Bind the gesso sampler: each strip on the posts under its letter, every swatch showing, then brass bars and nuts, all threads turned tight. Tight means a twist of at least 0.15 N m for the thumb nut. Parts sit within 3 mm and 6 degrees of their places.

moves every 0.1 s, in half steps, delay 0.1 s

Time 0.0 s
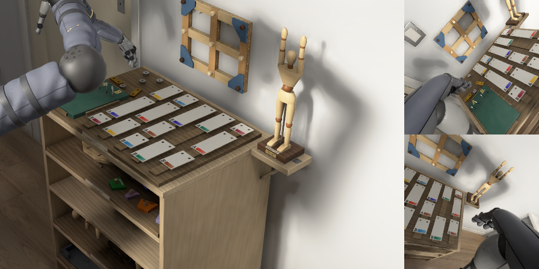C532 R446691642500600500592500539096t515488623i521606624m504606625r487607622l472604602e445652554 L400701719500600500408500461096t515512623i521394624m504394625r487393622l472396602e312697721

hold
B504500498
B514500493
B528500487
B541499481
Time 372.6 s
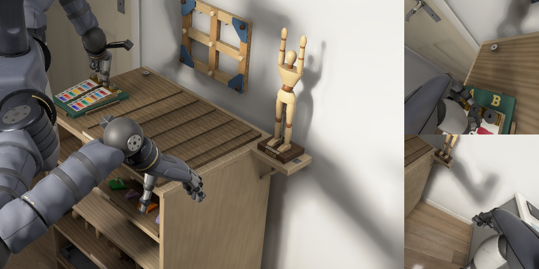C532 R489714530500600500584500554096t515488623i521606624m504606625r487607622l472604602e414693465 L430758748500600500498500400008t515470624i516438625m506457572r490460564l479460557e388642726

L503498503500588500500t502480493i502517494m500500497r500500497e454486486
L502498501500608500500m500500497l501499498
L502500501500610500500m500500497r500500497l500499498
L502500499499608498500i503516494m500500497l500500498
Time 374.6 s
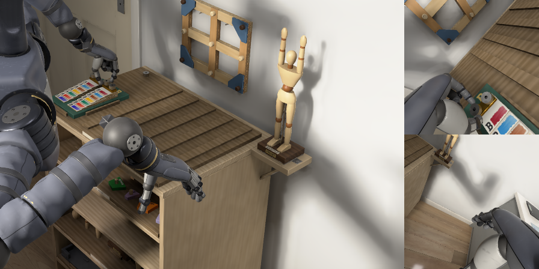C532 R489714529500600500584500554096t515488623i521606624m504606625r487607622l472604602e414693465 L431758748500600500421500438012t516472624i515435625m507456564r490459557l478459552e373641724

L497502503500390500500
L496500501501390502500m500500502l500500501
L496502499501414502500m500500502r500500501l500501501e546516514
L498502499501458502500r500500501
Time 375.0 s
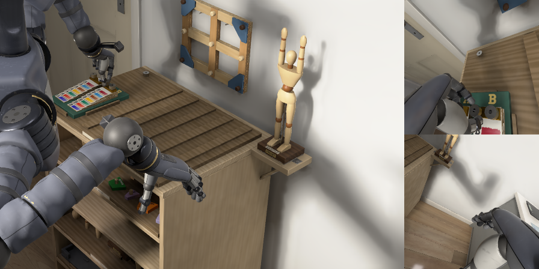C532 R489714530500600500584500554096t515488623i521606624m504606625r487607622l472604602e414693465 L430758748500600500490500401014t516473624i515434625m507456566r490460559l478459553e387642726

Lm500500502r500500503l501502503
Lt500501500i500499500m500499503r500500504
Lt499501500m500499504r500500504l501502503
Lt499493501i500507501m500501506r500500504l500500504
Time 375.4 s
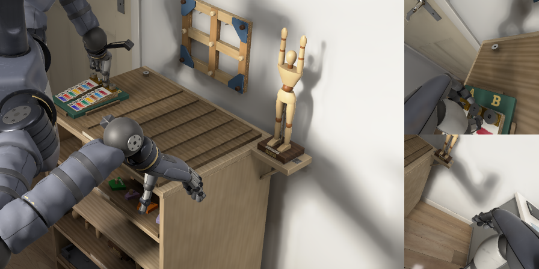C532 R489714530500600500584500554096t515488623i521606624m504606625r487607622l472604602e414693465 L430758748500600500500500400015t516474624i515433625m507455569r491460562l479461556e388642726

L502500499500502500500t499498500i500501500
Lt501490498i501509498m500501501r499499500l500499501
Lt502485495i502514495m500500497r500500497l501499498
L501500502500502500500t502481494i503517494r500500497
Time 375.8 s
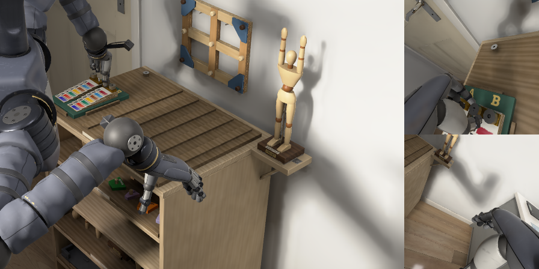C532 R489714530500600500584500554096t515488623i521606624m504606625r487607622l472604602e414693465 L430759748500600500499500400008t515469624i516437625m507456573r490460564l479461558e388642726

L501498502m500500497r500500497l501499497
L501498502500526500500t502481494i502517494m500500497r500500497
L503498503499570498500m500500497l500500498
L503498503499600498500m500500497r500500497l500500498e442486486
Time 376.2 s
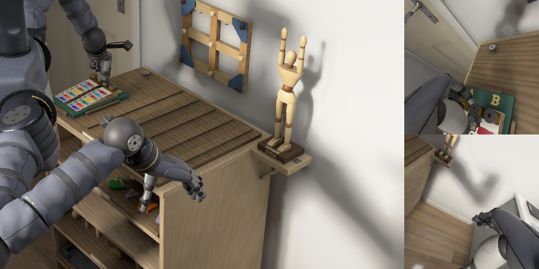C532 R489714530500600500584500554096t515488623i521606624m504606625r487607622l472604602e414693465 L430759748500600500484500401007t515470624i516439624m507456569r490460561l479460555e384641725

L502498501501608498500i502515495m500500497l500500498
L502498501502610499500
L502498499500612500500t502480493m500500497r500499498l500499498
L500500500500612500500
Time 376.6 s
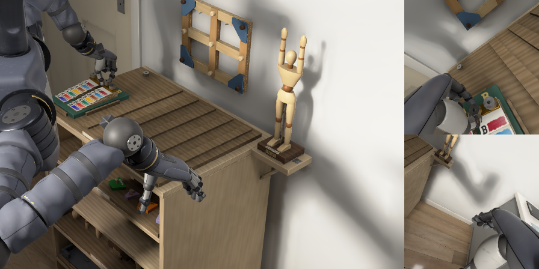C532 R489714530500600500584500554096t515488623i521606624m504606625r487607622l472604602e414693465 L431758748500600500412500453007t516470624i515439625m507456565r490460558l479460553e366645724

L500500500500610500500
L502498499500584500500t500481494i503516494m500499499r499499499l500499499
L502498499500542500500
hold
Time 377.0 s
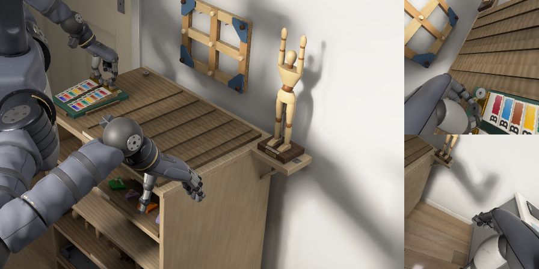C532 R488714530500600500584500554096t515488623i521606624m504606625r487607622l472604602e414693465 L431759749500600500400500509007t517469624i515438625m507456563r490459557l478458551e354658726

Lr500498499
hold
hold
hold
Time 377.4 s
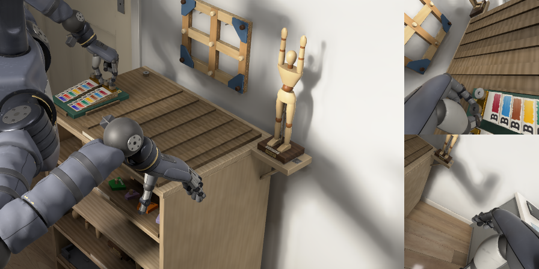C532 R489714530500600500584500554096t515488623i521606624m504606625r487607622l472604602e414693465 L431759748500600500401500511007t516469624i516438625m507455563r490457556l478458551e354658726

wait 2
Lt499490497i501509497
L501498498500492500500t501500500i500501500
L502498499500456500500t500501500i500499500
L500498500500420500500t500502500i500497500
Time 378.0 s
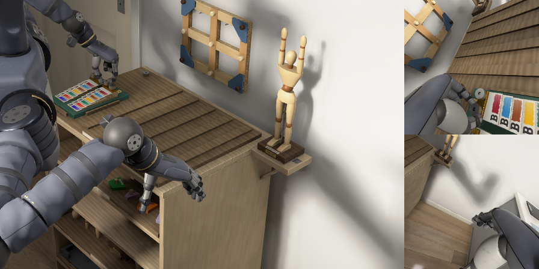C532 R489714530500600500584500554096t515488623i521606624m504606625r487607622l472604602e414693465 L431758749500600500400500497010t516471625i516437625m507455563r490457556l478458551e356655725

L499498498500402500500t500502500i500497500
L501498498500396500500
L500500500500392500500e596454501
L499502502500390500500m500500502r500501501l500501501
